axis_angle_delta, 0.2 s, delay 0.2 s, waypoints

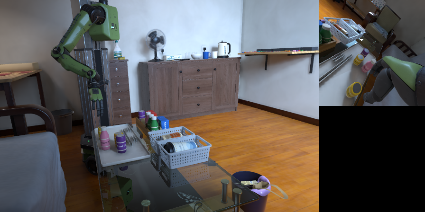R 304 -447 590, -7 -3 -100, 75 -66 -3, 58, tips 15 10 124, 23 83 125, 6 83 126, -10 40 66. Base. Camera 1142 -1345 903, -44 87 -24, 90 44 -4

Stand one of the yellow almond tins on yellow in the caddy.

position: 0.0 0.0 -1.0; rotation: -0.77 -0.37 -0.52 0.1; gripper: 5.8; thumb: -0.1 0.0 0.0; index: 0.0 0.0 0.0; middle: 0.0 0.0 0.0; ring: 0.0 0.0 0.0
base: 0.0 0.0 0.0
